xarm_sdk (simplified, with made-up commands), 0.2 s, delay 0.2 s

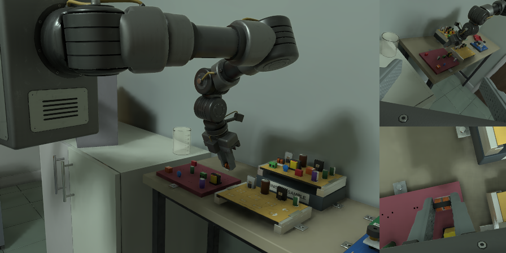R 578 -243 66, 43 -10 -90, -23 -97 0, 23. L 387 311 333, 42 -86 -28, -86 -47 17, 110. Base. Camera -278 -702 387, 79 57 -21, 59 -81 3
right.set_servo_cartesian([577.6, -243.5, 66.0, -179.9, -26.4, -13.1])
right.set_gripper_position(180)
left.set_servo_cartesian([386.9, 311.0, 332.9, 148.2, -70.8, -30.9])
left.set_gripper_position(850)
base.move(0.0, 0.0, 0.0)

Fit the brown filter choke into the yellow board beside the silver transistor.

right.set_servo_cartesian([529.6, -292.0, 112.0, -179.9, -26.3, -13.1])
right.set_gripper_position(146)
left.set_servo_cartesian([386.5, 311.1, 333.1, 148.2, -70.8, -31.0])
base.move(0.2, 0.0, 0.0)
